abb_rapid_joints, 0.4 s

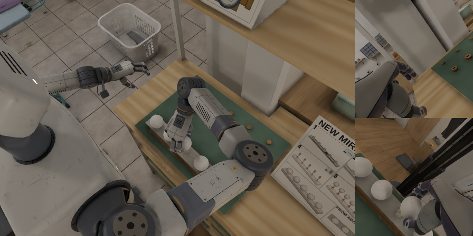R joints 65 8 -91 83 98 -101 -117, 371 6 125, 0 0 -100, -96 -26 0, 47, tips 15 16 124, 24 78 125, 6 78 125, -10 43 56, -22 42 51. L joints -37 54 7 120 20 -14 30, 437 353 136, 45 -10 -88, -86 20 -47, 71, tips 15 -4 124, 23 -90 125, 6 -90 125, -10 -40 66, -21 -39 60. Torso joints 870. Base. Camera 135 -373 1022, 27 45 -85, 74 -67 -12
T_ROB_R: MoveAbsJ [64.8,8.5,-90.6,83.4,98.2,-101.3,-117.4], vmax, fine, tool0;
T_ROB_R: g_MoveTo 46.7;
T_ROB_R: Set_thumb [15.0,16.4,124.2];
T_ROB_R: Set_index [23.8,78.3,125.2];
T_ROB_R: Set_middle [5.9,77.9,125.2];
T_ROB_R: Set_ring [-9.9,42.9,55.8];
T_ROB_R: Set_little [-21.9,41.8,50.9];
T_ROB_L: MoveAbsJ [-37.3,54.4,7.4,119.9,20.2,-14.4,29.5], vmax, fine, tool0;
T_ROB_L: g_MoveTo 71.1;
T_ROB_L: Set_thumb [14.8,-3.6,123.8];
T_ROB_L: Set_index [23.4,-89.6,125.5];
T_ROB_L: Set_middle [6.0,-89.9,124.9];
T_ROB_L: Set_ring [-9.5,-39.9,66.0];
T_ROB_L: Set_little [-20.9,-38.8,59.9];
Set_torso [870.1];
Set_base [0.0,0.0,0.0];

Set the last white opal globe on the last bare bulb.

T_ROB_R: MoveAbsJ [62.3,7.7,-91.9,80.1,95.5,-99.4,-120.2], vmax, fine, tool0;
T_ROB_R: g_MoveTo 31.9;
T_ROB_R: Set_thumb [16.2,31.7,121.8];
T_ROB_R: Set_index [22.5,69.8,124.2];
T_ROB_R: Set_middle [5.9,70.5,123.0];
T_ROB_R: Set_ring [-10.0,43.2,55.7];
T_ROB_R: Set_little [-21.2,41.0,51.7];
T_ROB_L: g_MoveTo 71.5;
T_ROB_L: Set_thumb [14.7,-2.9,124.1];
T_ROB_L: Set_ring [-9.5,-39.9,65.8];
T_ROB_L: Set_little [-20.7,-38.8,59.9];
Set_base [0.0,0.1,0.0];
